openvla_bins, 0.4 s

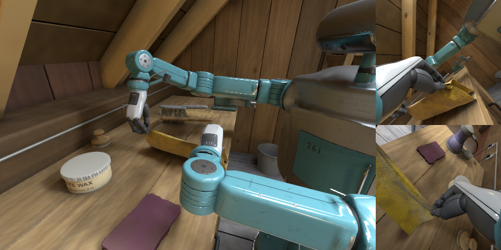R -147 17 589, 13 73 67, -33 67 -67, 0, tips 16 38 125, 21 51 126, 5 48 125. L 74 60 485, 14 32 94, -10 95 -31, 0, tips 15 -42 124, 22 -52 125, 4 -50 125. Camera 1205, -1 -92 -39

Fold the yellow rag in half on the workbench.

123 145 120 127 128 129 0 128 128 128 128 128 128 128 128 128 121 147 117 138 129 125 1 128 128 128 128 128 128 128 128 128
